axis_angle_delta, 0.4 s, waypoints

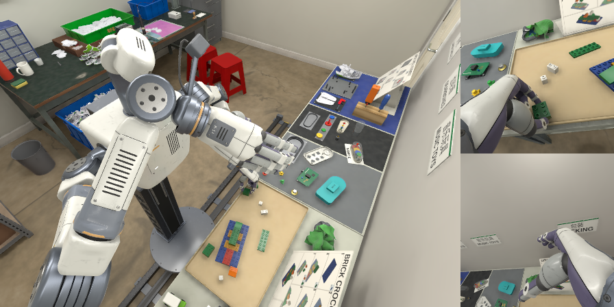R 485 6 724, 21 76 -62, 97 -24 4, 96, tips 15 -12 123, 21 106 124, 4 106 125, -13 107 122, -28 104 102. L 330 251 33, 9 -36 -93, -96 -27 1, 17, tips 15 -21 124, 16 -62 125, 6 -44 68, -10 -40 61, -21 -40 55. Base. Camera 610 -298 1052, -37 53 -77, 82 57 0

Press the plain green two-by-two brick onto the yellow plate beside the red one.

right position: 0.0 0.0 0.0
left position: 1.9 -5.5 4.6; rotation: 0.38 -0.90 0.21 0.1; gripper: 0.2; thumb: 0.1 -1.0 -0.1; index: 0.0 0.7 -0.2; middle: 0.0 0.0 -0.5; ring: 0.0 -0.1 -0.3; little: 0.0 -0.1 -0.3
base: 0.0 0.0 0.0
